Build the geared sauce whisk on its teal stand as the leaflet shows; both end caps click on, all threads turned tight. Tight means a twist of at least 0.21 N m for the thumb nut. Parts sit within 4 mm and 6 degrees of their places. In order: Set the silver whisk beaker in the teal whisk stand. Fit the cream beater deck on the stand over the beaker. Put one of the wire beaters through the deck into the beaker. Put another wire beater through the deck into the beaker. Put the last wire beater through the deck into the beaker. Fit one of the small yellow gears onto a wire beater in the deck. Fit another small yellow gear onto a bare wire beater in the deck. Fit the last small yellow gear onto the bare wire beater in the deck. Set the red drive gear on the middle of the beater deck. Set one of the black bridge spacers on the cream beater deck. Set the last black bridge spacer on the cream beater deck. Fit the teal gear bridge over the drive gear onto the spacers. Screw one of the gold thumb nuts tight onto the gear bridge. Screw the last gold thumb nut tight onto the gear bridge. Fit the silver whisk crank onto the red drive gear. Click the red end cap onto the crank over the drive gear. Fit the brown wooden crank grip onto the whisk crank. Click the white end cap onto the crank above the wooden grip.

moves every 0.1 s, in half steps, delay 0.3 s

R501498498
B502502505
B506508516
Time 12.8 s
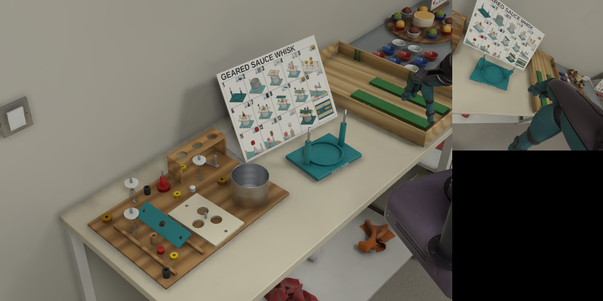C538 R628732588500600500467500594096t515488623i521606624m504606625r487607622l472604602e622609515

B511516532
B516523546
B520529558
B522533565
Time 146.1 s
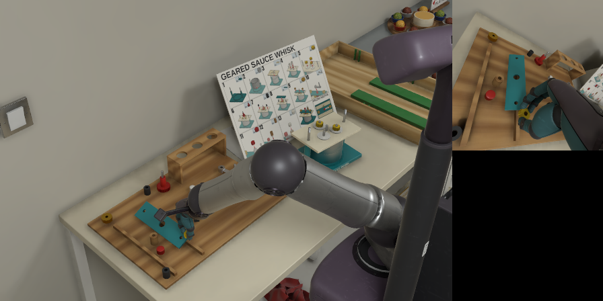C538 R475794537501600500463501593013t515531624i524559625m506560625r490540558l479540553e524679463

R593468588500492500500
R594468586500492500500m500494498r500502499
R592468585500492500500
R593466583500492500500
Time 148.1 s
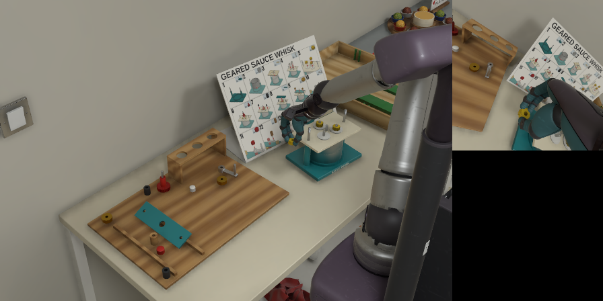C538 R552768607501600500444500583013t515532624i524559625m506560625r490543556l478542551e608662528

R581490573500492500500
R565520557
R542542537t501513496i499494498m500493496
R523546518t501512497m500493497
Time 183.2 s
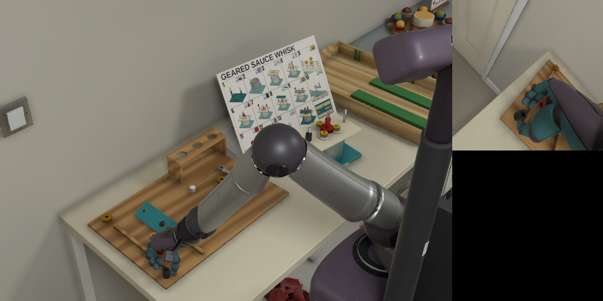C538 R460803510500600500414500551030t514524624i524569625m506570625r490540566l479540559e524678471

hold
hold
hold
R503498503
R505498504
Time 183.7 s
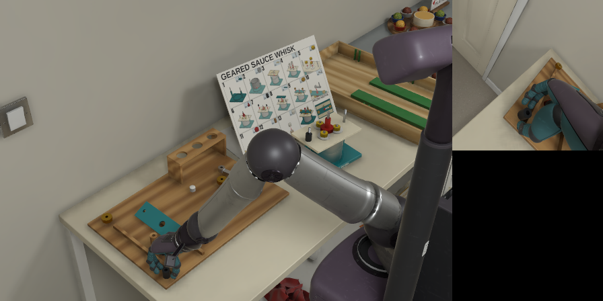C538 R460805510500600500414500551030t514524624i524569625m506570625r490540566l479540559e523679471

hold
hold
hold
Rt501505500i500497500m500496500
hold
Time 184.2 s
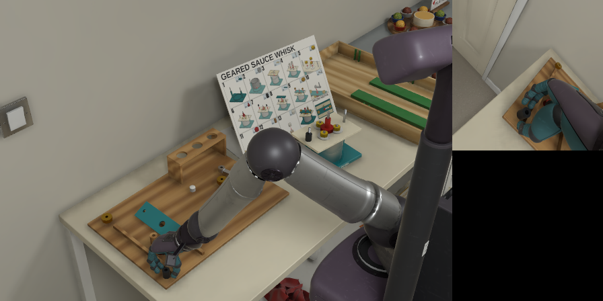C538 R460805511500600500414500551030t514524624i524569625m506570625r490540566l479540559e523679472

Ri500496500m500496500
Rt500504500i500496500m500496500
Rm500496500
Rt500503500i500496500m500496500
Rt500503500i500496500m500496500
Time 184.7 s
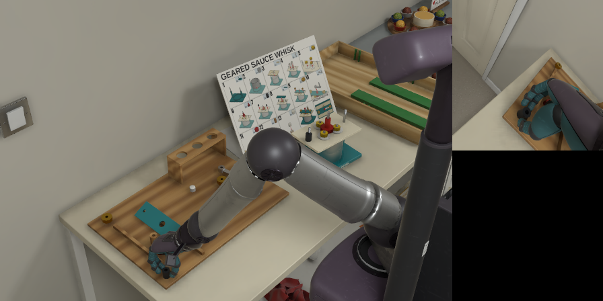C538 R460805511500600500414500551022t515529624i524566625m506565625r490540566l479540559e523679472

Rt500504500m500496500
Rt500499500i499496500m500501500
hold
Rt500503499i499500500m500498499
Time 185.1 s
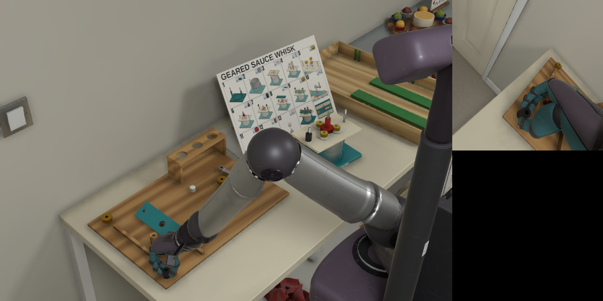C538 R460805511500600500414500551014t515532624i524561625m507561625r490540566l479540559e523679472

Rt501511497i500499499m500495498r500501498l500500499
Rt501512497m500494498r500500497l501500497
Ri500497499
R502494501t500510497i499496499m499494498r500500497l501501498
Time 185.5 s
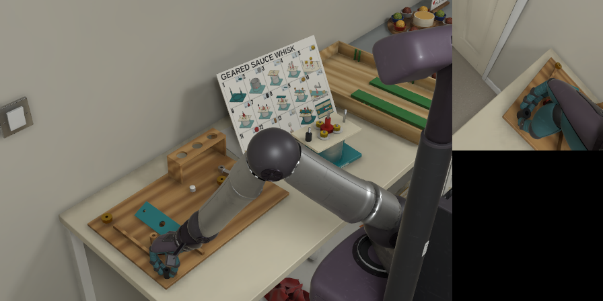C538 R460805511500600500414500551014t515531624i523560625m507561625r490540566l479540559e523679472

R502478501t500512497i499495499m499493498r500500497l500500498
R505458504l500500498
R516436514i499495498m500493497r500500497l500500498
R530428529t501512496m500492497l500501498
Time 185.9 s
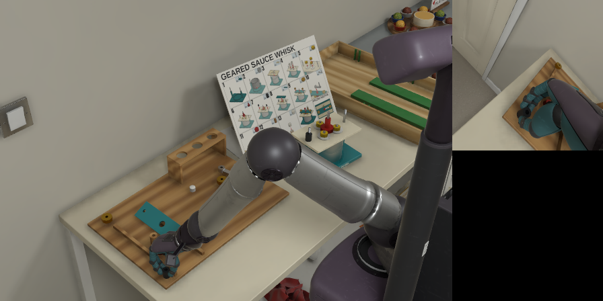C538 R460804511500600500414500551012t515533624i524560625m506561625r490540562l479540556e524678472

R548436547500504500500t501513496i499495498r500501497l500501498
R565454566500510500500l500501498
R577466578500512500500r500501498l500501498
R585472587500512500500t501514495m499492496r500501499
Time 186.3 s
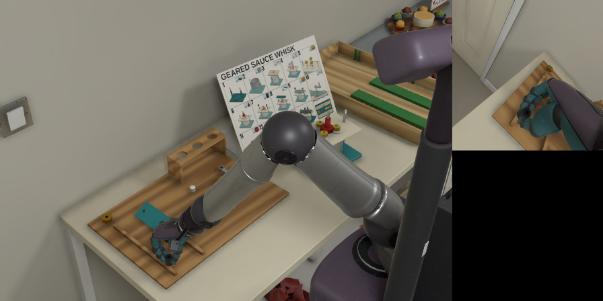C538 R463794514499600500414499551012t515533624i524559625m507561625r490540559l478541553e530671474

R586472590500510500500m499491496r500501499
R588472590500510500500i499494498r500501499
R589472588498510499500r500501499e561470564
R589474588499510497500t501515495r500502499e563474563
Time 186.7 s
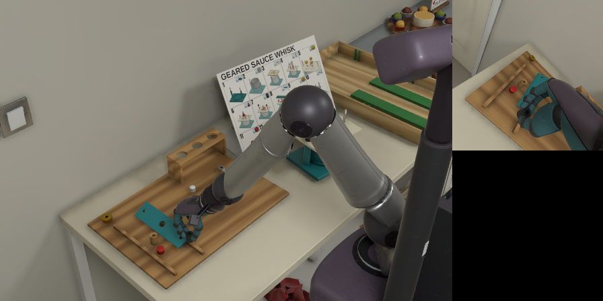C538 R479787530499600500418499558011t515534624i524559625m506561625r490541557l478542551e541661487

R589474588501510498500e569478565
R587474588500512500500m500491496e577480566
R584474585500510500500t501516495
R581474581500510500500
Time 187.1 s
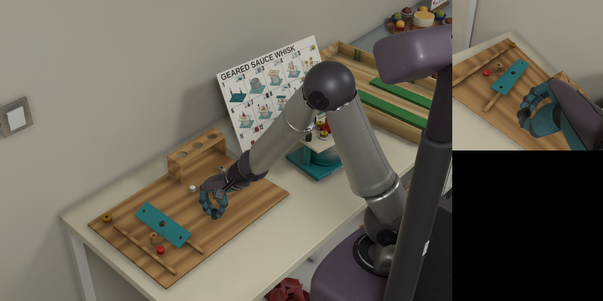C538 R493783544500600500422500562011t515534624i524559625m506561625r490543556l478542551e550657496

R575476578500510500500
R572478574500510500500
R569480571500508500500
R571478572500508500500
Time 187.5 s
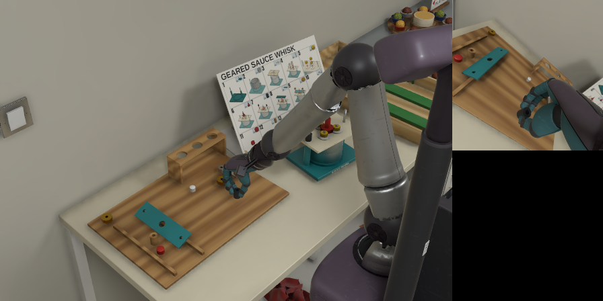C538 R508778560500600500426500567011t515534624i524559625m506561625r490543556l478542551e565654508

R573478573500510500500
R577476578501510503500
R582474582501510503500
R589472588499510502500
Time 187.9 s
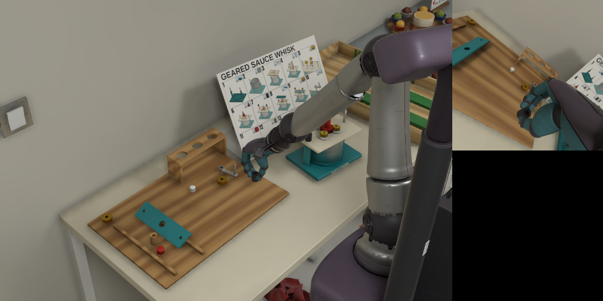C538 R521775573500600500430501571011t515534624i524559625m506561625r490543556l478542551e581654516

R591472589500512500500
R590472591500512500500
R587474588500512500500
R587474588500510500500
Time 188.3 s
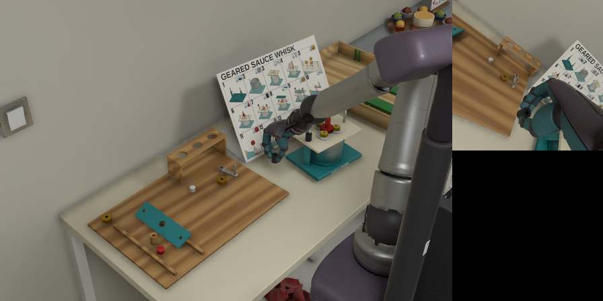C538 R536770588500600500434500575011t515534624i524559625m506561625r490543556l478542551e601658523

R587474588500510500500
R587472588502510501500
R587472588502512501500m499490495
R587472588500512500500
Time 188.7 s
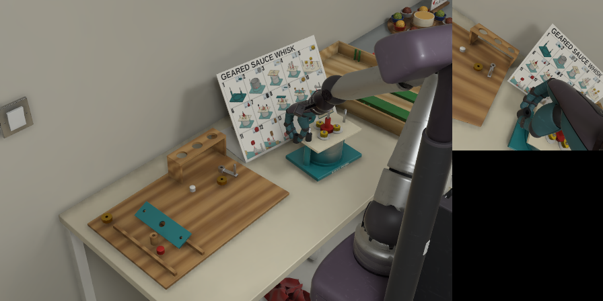C538 R553765604500600499440500580011t515534624i524559625m506561625r490543556l478542551e616664526

R587474588500512500500
R587474588500510500500e537544527
R585474587501510498500e532546530
R584476585503512499500
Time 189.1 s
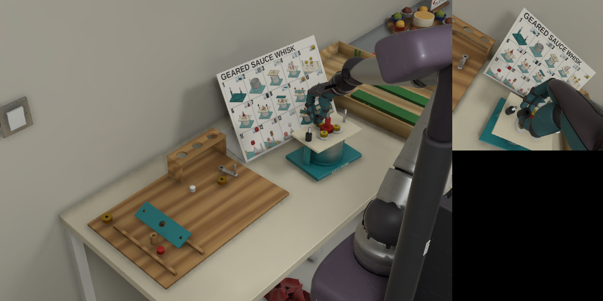C538 R569760621499600500446500584011t515534624i524559625m506560625r490543556l478542551e626671529

R579482581503514499500
R567504566
R551532550500506500500
R532546530
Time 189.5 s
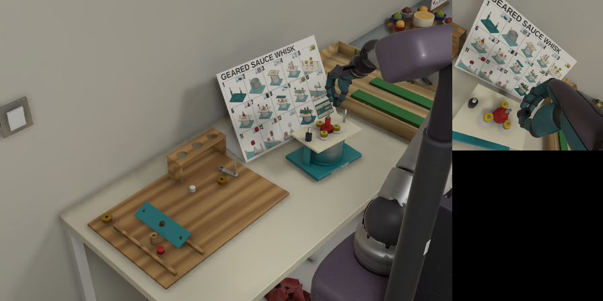C538 R585756637499600500452500588011t515534624i524559625m506560625r490543556l478542551e632679535

R515544513
R502528501
R499514497
hold
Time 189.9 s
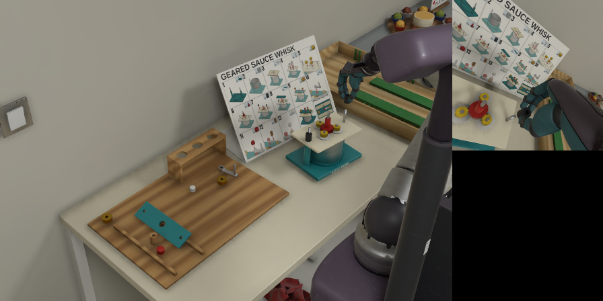C538 R594762646499600500455500589011t515534624i524559625m506560625r490543556l478542551e634687541

hold
hold
Rt500515495
hold
R499498496
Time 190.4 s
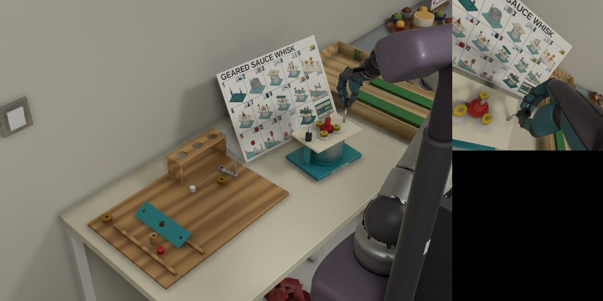C538 R594765646499600500455500589011t515534624i524559625m506560625r490543556l478542551e634688542

R498498493
Rt499511497i499496499m500492497
R499496496t499510497m500493497
hold
Rt500511497
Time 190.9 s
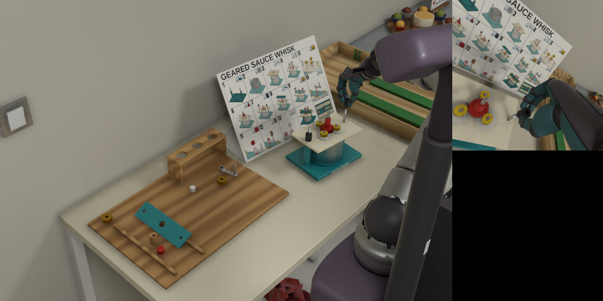C538 R594765646499600500455500589011t515534624i524559625m506560625r490543556l478542551e634688542

hold
R499502497
R497508497502500501500
R497516495
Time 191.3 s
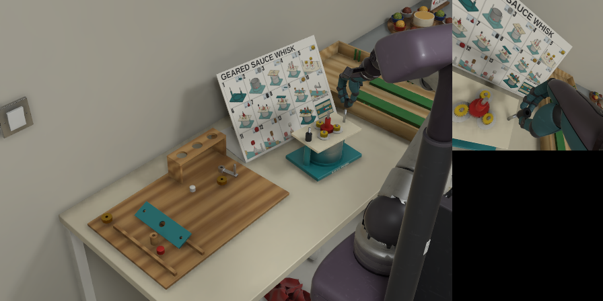C538 R594765646499600500455500589012t514533624i523559625m506560625r490543556l478542551e634688541

R499518496
R499520496
R499524497
R499530497t501512496
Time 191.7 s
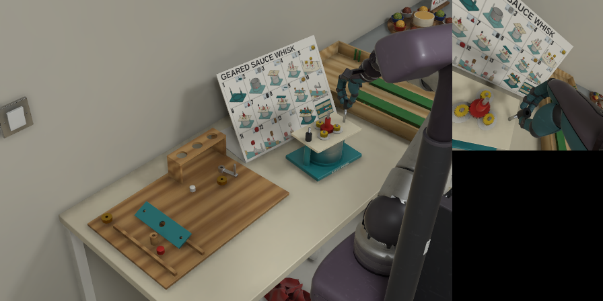C538 R593766646499600501455499589012t514533624i523559625m506560625r490543556l478542551e634688542

R499546497t502514496m500492497
R501546498t501512496i500497499m500493497
R501542496t501511497
R499530496
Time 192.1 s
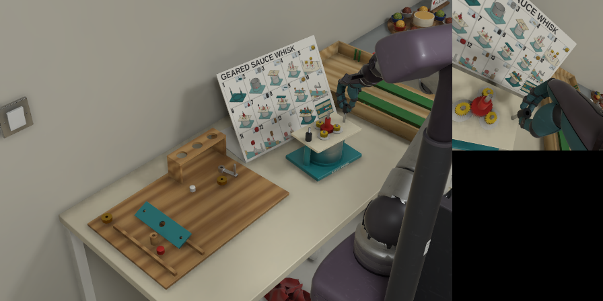C538 R593771646499600501455499589011t514533624i523559625m506560625r490543556l478542551e635690543

R499516496
hold
hold
hold
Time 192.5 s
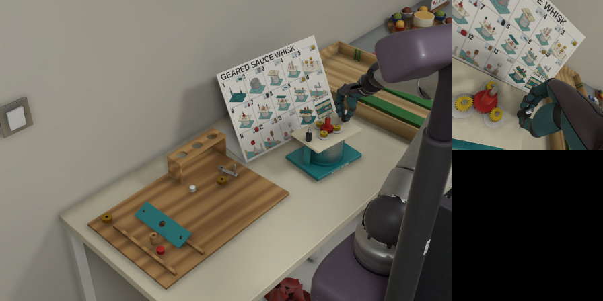C538 R593779646499600501455499589011t515533624i524559625m506561625r490543556l478542551e635693545

Rt500506498i499498499m500495498
R501496498t500501500i500499500m500499500
Rt500498500i500502500m500502500
R501492498t500496500i500504500m500504500
R501478498t500492500i500508500m500508500r500499501l500499501e504496493
R499456497i500508500r500499502e504488489
